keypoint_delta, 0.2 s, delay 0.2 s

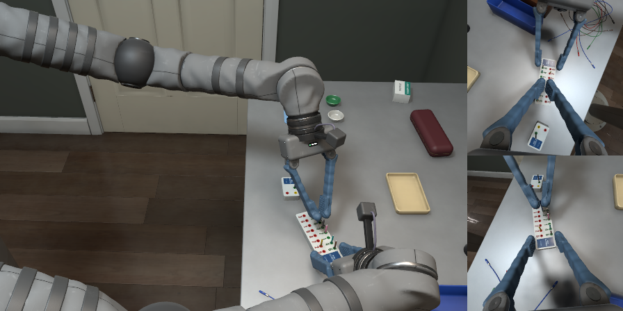R 177 757 495, -20 74 64, 95 0 30, 44. L 157 716 568, 18 83 -53, -95 0 -32, 1. Camera 779, -1 70 71, 100 1 0

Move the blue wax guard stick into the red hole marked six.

R499506500509501502491502496 L484513517502499500494499497
